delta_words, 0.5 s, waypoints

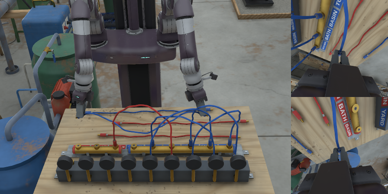R -330 951 1274, -20 98 -8, -26 -14 -96, 12. L 186 952 1251, 24 97 -5, -21 10 97, 11. Base. Camera 1084, -3 57 82, 100 5 0

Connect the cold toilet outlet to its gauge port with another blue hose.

R right 25 up 64 near 36 tipnear 13 cw 16 tipright 27 close 12 L left 34 up 64 near 31 tipnear 9 ccw 12 tipleft 29 close 11 B500500500
